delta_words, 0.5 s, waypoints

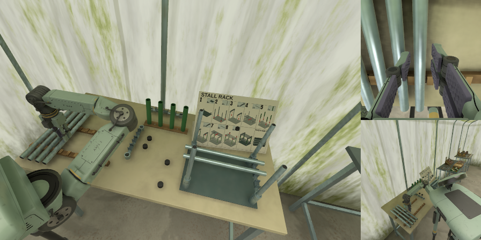R -533 721 579, 0 100 0, 98 0 -20, 32. Base. Camera 781, 6 70 72, 100 -9 0

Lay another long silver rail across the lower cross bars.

R right 1 down 32 away 1 tipaway 0 B500500500
